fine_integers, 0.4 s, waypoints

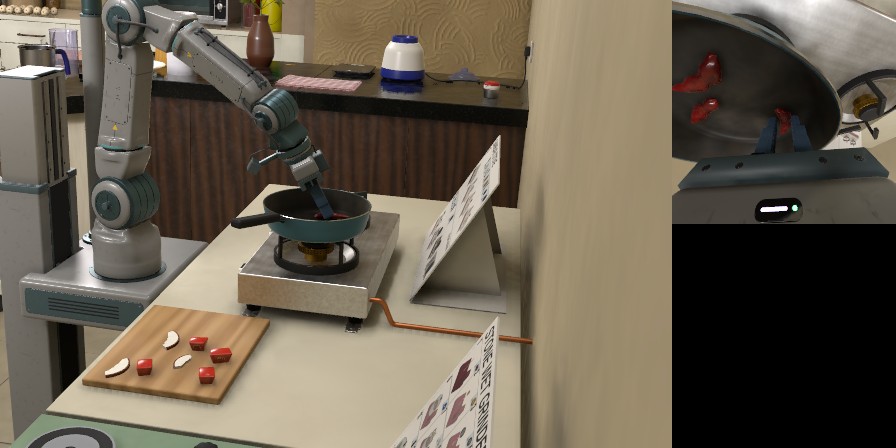R 503 -26 173, 44 17 -88, -37 93 0, 20. Base. Camera 862 -1668 719, -19 93 -32, 98 22 4
50317,-2604,17269,-4959,26093,1189,2016,0,0,0

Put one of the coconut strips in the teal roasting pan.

49816,-2969,19919,-4697,26421,1130,2937,0,7,0
